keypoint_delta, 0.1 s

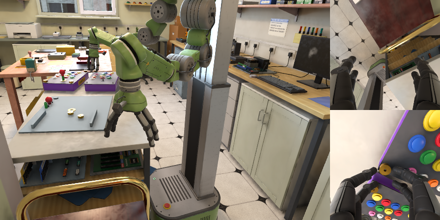R -514 419 1615, -11 99 -8, 56 0 -83, 34, tips 18 -25 146, 18 25 147, -18 24 146, -18 -25 146. L -91 355 594, 0 100 0, -95 0 31, 126, tips 18 74 147, 18 -74 147, -18 -74 147, -18 74 147. Base. Camera 494, 1 41 91, 100 -3 0

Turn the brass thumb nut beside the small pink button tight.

R500500500499500465529500513t500500500i500500500m500500500r500501500 L500500500500500500500500500 B500500500
